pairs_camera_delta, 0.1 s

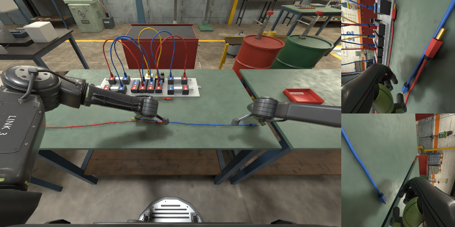R 425 27 606, 65 56 52, -1 -68 74, 13, tips 17 27 107, 17 67 108, 6 44 74, -9 40 66, -21 39 59. L -186 14 657, -65 50 56, -10 68 -73, 13, tips 17 -27 106, 17 -67 107, 7 -43 74, -9 -40 65, -22 -39 59. Base. Head 0 49. Camera 527, 0 -66 -75

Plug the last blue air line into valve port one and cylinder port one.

R: position x=+0 y=+0 z=+0 thumb thumb_x=+0 thumb_y=+0 thumb_z=+0 index index_x=+0 index_y=+0 index_z=+0 middle middle_x=+0 middle_y=+0 middle_z=+0 ring ring_x=+0 ring_y=+0 ring_z=+0 little little_x=+0 little_y=+0 little_z=+0 | L: position x=+1 y=+7 z=+10 rotation rx=+0.1 ry=+0.1 rz=+0.0 grip=+1 thumb thumb_x=+0 thumb_y=+1 thumb_z=+0 index index_x=+0 index_y=+0 index_z=+0 middle middle_x=+0 middle_y=+0 middle_z=+0 ring ring_x=+0 ring_y=+0 ring_z=+0 little little_x=+0 little_y=+0 little_z=+0
